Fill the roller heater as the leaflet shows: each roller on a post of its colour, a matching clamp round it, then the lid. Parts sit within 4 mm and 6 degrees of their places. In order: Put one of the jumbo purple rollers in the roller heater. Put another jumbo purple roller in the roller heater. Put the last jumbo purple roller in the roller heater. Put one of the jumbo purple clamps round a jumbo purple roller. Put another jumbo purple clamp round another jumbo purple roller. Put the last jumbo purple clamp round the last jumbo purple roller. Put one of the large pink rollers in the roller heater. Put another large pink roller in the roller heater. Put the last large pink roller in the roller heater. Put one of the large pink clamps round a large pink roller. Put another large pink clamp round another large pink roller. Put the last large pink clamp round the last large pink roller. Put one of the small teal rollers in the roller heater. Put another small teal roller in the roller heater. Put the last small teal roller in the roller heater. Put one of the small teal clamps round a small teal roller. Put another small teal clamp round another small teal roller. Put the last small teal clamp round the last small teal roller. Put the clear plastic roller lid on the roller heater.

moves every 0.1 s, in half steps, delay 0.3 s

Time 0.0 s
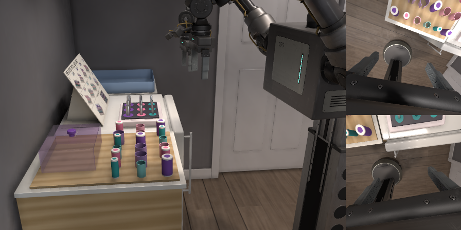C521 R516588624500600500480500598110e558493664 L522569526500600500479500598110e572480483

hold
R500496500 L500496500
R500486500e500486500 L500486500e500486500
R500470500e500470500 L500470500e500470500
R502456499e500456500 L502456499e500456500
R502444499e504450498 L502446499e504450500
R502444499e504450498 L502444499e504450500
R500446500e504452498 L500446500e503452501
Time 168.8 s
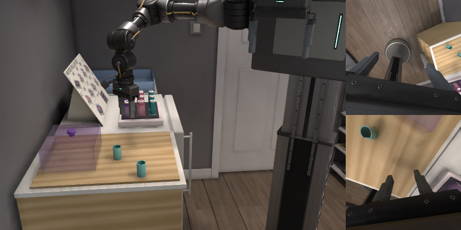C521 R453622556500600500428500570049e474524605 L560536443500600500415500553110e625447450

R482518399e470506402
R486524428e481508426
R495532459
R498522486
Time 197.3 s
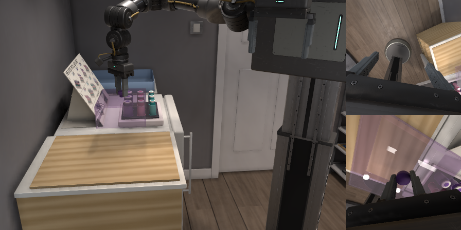C521 R450600566500600500431500572031e481508613 L560536443500600500415500553110e625447450

R502490495e500484496
R501492497e500488496
R501494497e501490497
R502494499e500496500
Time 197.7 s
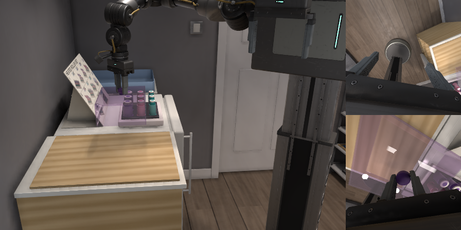C521 R450598565500600500429500570031e480504612 L560536443500600500415500553110e625447450

R502496499500498500500e500498500
hold
hold
hold
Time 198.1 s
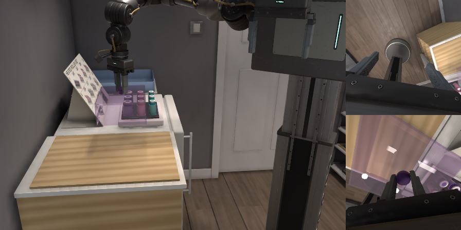C521 R450597565500600500428500570031e480503611 L560536443500600500415500553110e625446450

hold
hold
R502496499
hold
R504496498
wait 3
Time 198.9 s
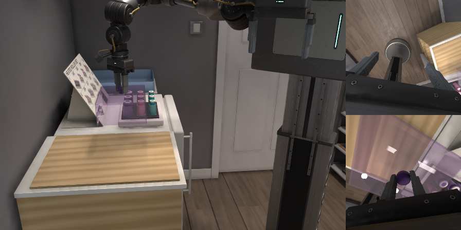C521 R450597565500600500428500570031e480503611 L560536443500600500415500553110e625447450

R504498524
R507498551
R511498580
R514496597
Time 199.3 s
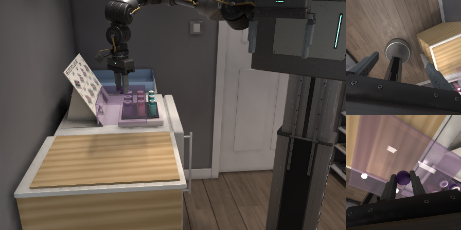C521 R450597566500600500428500570031e481502612 L560536443500600500415500553110e625447450

R515498605
R515498605
R515498605
R513498605
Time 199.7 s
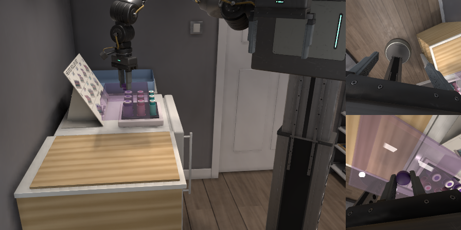C521 R453597584500600500428501570031e489492618 L560536443500600500415500553110e625447450

R513498605
R514498603
R515498605
R514498603
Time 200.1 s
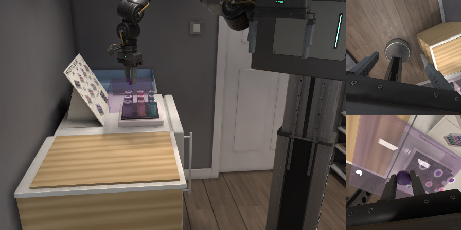C521 R456598607500600500428501569031e498485623 L560536443500600500415500553110e625447450

R514498601
R513498595
R510498578
R507498556
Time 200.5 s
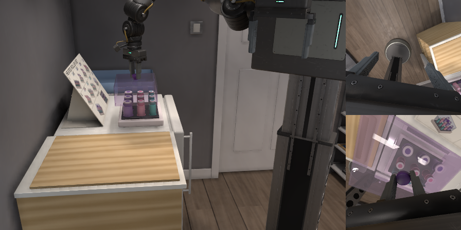C521 R458598625501600500428501569031e503483627 L560536443500600500415500553110e625447450

R507498530
hold
hold
hold
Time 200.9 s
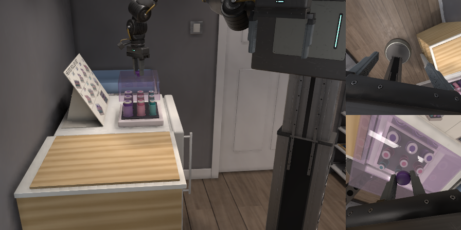C521 R460598637500600500428500570031e506484629 L560536443500600500415500553110e625447450

hold
R500498500
R500500500
R500512500
R500530500
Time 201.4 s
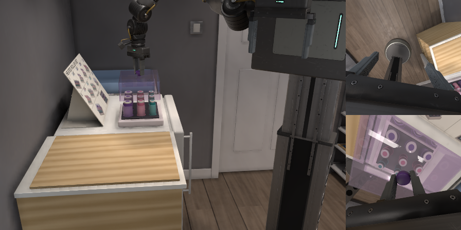C521 R460598637500600500428500570031e506484629 L560536443500600500415500553110e625447450

R500550500
R500564500
R499570498
R500566500
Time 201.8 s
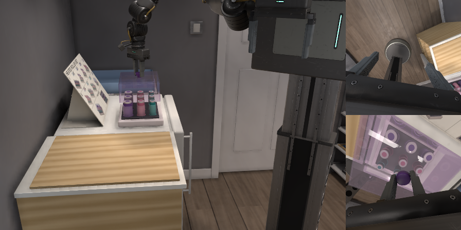C521 R460604637500600500428500570031e504488630 L560536443500600500415500553110e625447450

R502548499
R502528499
R504516500
R504512498
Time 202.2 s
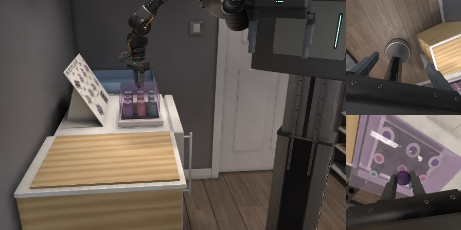C521 R459616637501600500428501570031e499497630 L560536443500600500415500553110e625447450

R502510499
R500508500
R500504500
hold
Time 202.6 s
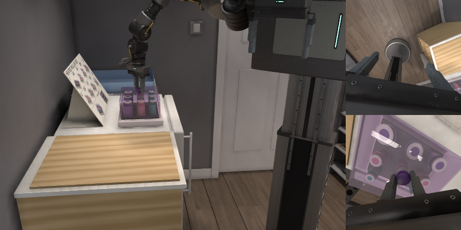C521 R460620637500600500428500570031e498500629 L560536443500600500415500553110e625447450

R502500499
hold
hold
R502502499500500500517
hold
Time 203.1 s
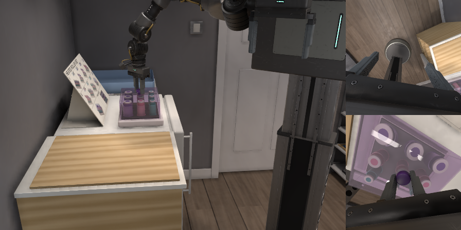C521 R460621637500600500428500570031e497500629 L560536443500600500415500553110e625447450

hold
hold
hold
hold
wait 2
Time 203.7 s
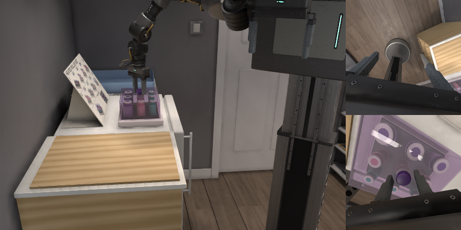C521 R460622637500600500428500570048e497500629 L560536443500600500415500553110e625447450

R500474500
R501446502500500500540
R505412507500500500540
R512394508500500500540
R519388518500500500540
R525398522498500501540
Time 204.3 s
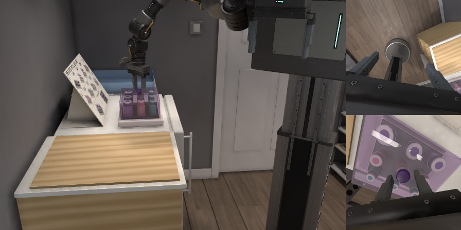C521 R460615637500600500428500570048e501494630 L560536443500600500415500553110e625447450

R523420523498500501531
R516446517
R507474510
R502490504
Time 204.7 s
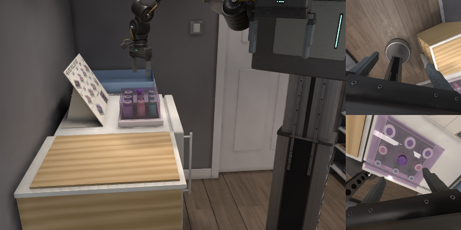C521 R464594641499600500428500570101e511479630 L560536443500600500415500553110e625447450

hold
hold
hold
hold
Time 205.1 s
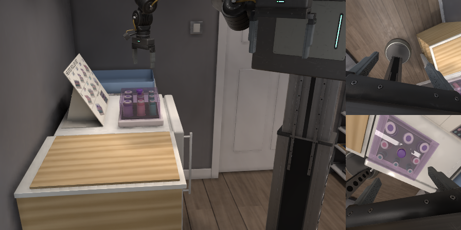C521 R465589642500600500428500570110e513477630 L560536443500600500415500553110e625447450

hold
hold
hold
hold
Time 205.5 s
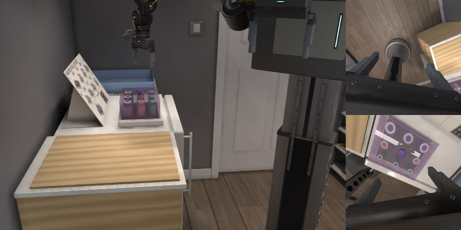C521 R465589642500600500428500570110e513477630 L560536443500600500415500553110e625447450

hold
hold
hold
hold
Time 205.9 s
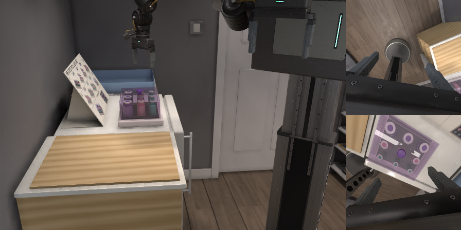C521 R465589642500600500428500570110e513477630 L560536443500600500415500553110e625447450

hold
hold
hold
hold
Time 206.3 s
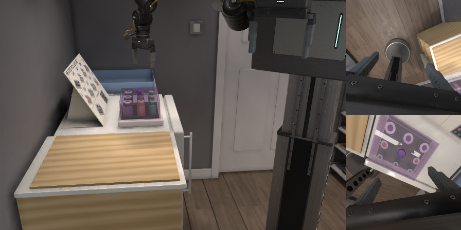C521 R465589642500600500428500570110e513477630 L560536443500600500415500553110e625447450

done
